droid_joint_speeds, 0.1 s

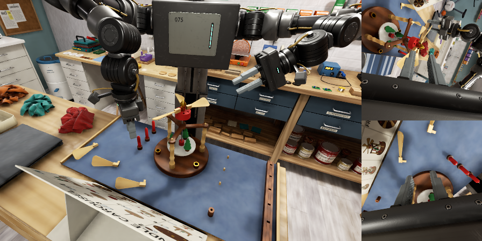R joints 112 17 -123 97 -61 18 47, 544 -165 199, -1 1 -100, -85 -52 0, 33. L joints 108 63 -104 126 -27 19 -8, 468 162 353, 15 -84 -52, 0 -53 85, 24. Torso joints 827. Camera 990 40 587, -80 -8 -59, -12 99 3

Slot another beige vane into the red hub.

[-0.45, -0.17, -0.07, -0.93, -0.02, 0.04, 0.44, 0.70, 0.00, -0.02, 0.00, 0.00, 0.00, -0.01, 0.01, 0.78, 0.000]
